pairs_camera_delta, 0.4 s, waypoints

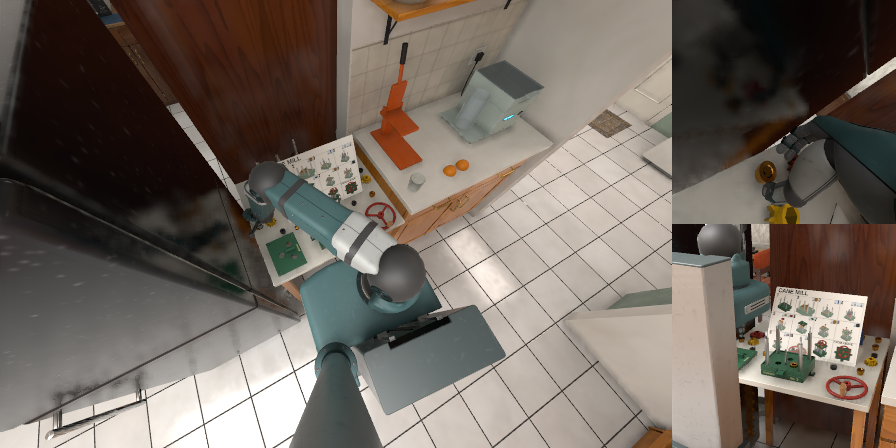R -379 -2 1064, -1 42 91, -81 -54 24, 44, tips 15 18 124, 24 76 125, 6 77 125. Base. Camera 1006, 0 -44 -90

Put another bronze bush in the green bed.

position x=-3 y=+13 z=+26 rotation rx=+0.1 ry=-0.1 rz=-0.4 thumb thumb_x=+0 thumb_y=+0 thumb_z=+0 index index_x=+0 index_y=+0 index_z=+0 middle middle_x=+0 middle_y=+1 middle_z=+1 | base forward=+0 left=+0 turn_left=+0.0
